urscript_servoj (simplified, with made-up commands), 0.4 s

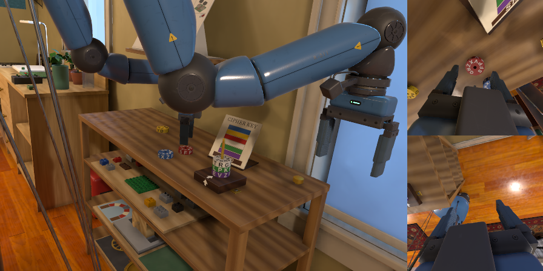R joints 32 16 99 0 -115 -32, 452 -451 207, 0 0 -100, 0 -100 0, 94. L joints -10 15 73 0 -88 -38, 523 139 55, 0 0 -100, -74 -67 0, 75. Torso joints 802. Base. Camera -98 -678 399, 62 72 -31, 77 -63 8
right: servoj([0.5645, 0.2816, 1.7308, -0.0003, -2.0103, -0.5645])
right: rq_move(0)
left: servoj([-0.1707, 0.2701, 1.2678, 0.0015, -1.5359, -0.6637])
left: rq_move(52)
set_torso([0.802])
set_base([0.000, 0.000, 0.0000])

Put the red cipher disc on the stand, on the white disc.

left: servoj([-0.1709, 0.2899, 1.1460, 0.0015, -1.4335, -0.6637])
set_base([0.000, 0.000, -0.0003])
